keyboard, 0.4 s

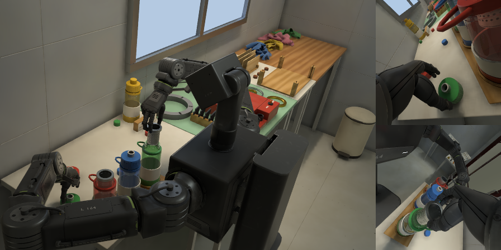R -25 688 1114, 1 100 -2, -52 -1 -85, 43, tips 13 10 104, 20 67 105, 5 66 105, -8 35 47, -18 35 42. L -268 874 959, 0 100 0, -20 0 -98, 69, tips 13 2 104, 20 -80 106, 5 -80 105, -8 -34 56, -18 -33 50. Base. Camera 1736, 7 51 86, 99 -13 0

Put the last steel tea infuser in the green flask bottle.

R> f40 x15 L> x1
